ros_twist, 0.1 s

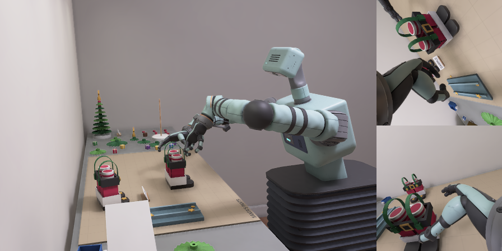R 597 -159 131, 28 85 -45, 95 -32 -2, 81, tips 13 -20 98, 18 99 98, 3 99 100. L 571 75 167, 32 74 -59, -63 63 45, 11, tips 15 -23 90, 15 -56 92, 5 -37 63. Base. Camera 858 1347 539, -21 -96 -20, -98 22 -3

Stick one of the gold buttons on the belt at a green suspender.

right_twist: {linear: {x: 0.000, y: 0.000, z: 0.000}, angular: {x: 0.00, y: 0.00, z: 0.00}}
right_gripper: {position: 0.081}
right_thumb: {thumb_x: 0.000, thumb_y: 0.000, thumb_z: 0.000}
right_index: {index_x: 0.000, index_y: 0.000, index_z: 0.000}
right_middle: {middle_x: 0.000, middle_y: 0.000, middle_z: 0.000}
left_twist: {linear: {x: 0.066, y: 0.036, z: -0.004}, angular: {x: -0.52, y: -0.10, z: 0.51}}
left_gripper: {position: 0.011}
left_thumb: {thumb_x: 0.000, thumb_y: 0.000, thumb_z: 0.000}
left_index: {index_x: 0.000, index_y: 0.000, index_z: 0.000}
left_middle: {middle_x: 0.000, middle_y: 0.000, middle_z: 0.000}
cmd_vel: {linear: {x: 0.000, y: 0.000}, angular: {z: 0.00}}
